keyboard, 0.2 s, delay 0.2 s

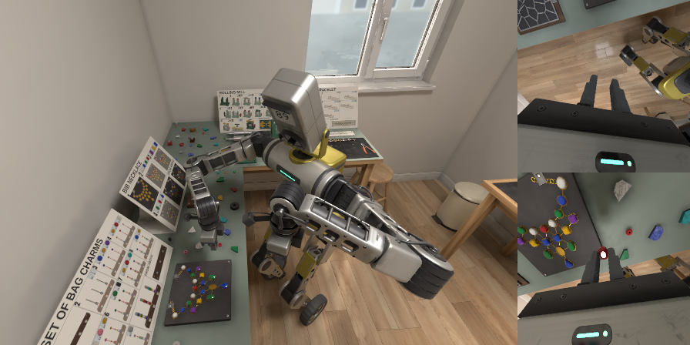R -175 771 525, 0 100 0, 3 0 100, 16. L 55 559 347, 0 100 1, 37 -1 93, 24. Base. Camera 877, -1 63 78, 100 1 0

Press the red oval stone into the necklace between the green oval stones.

R> d2 f18 s41 q2 x9
